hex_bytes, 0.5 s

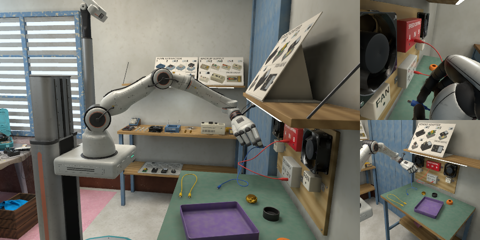R 394 337 1135, 49 83 -26, -17 -20 -96, 0, tips 24 53 155, 26 78 157, 9 64 89, -15 61 80, -32 59 73. Base. Camera 1297, 0 18 98, 100 -1 0

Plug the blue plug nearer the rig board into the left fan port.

83E7447F97028586F5FFC7FE7CD8277FE8268278008007F48008008008058017F3800800800
